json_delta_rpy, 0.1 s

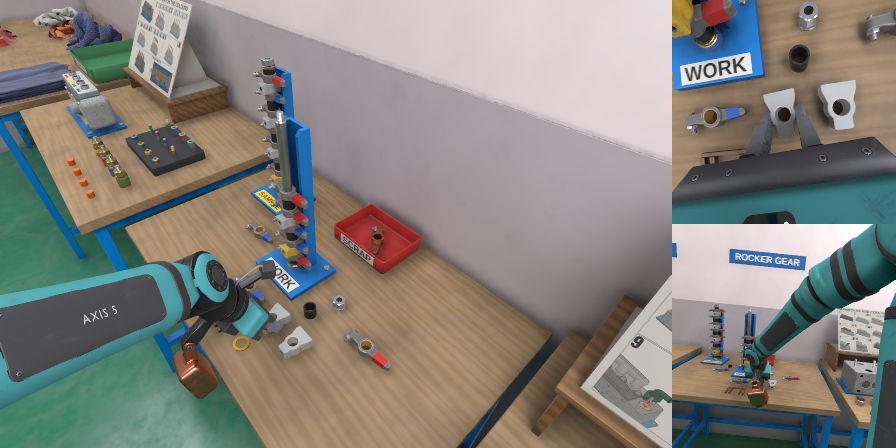R 543 345 18, 49 9 -87, 18 -98 0, 31. Base. Camera 406 -83 633, 43 63 -65, 82 -57 0

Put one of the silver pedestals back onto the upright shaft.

{"arm": {"position": {"x": 0.0, "y": -0.1, "z": 1.9}, "grip": 0.19}}
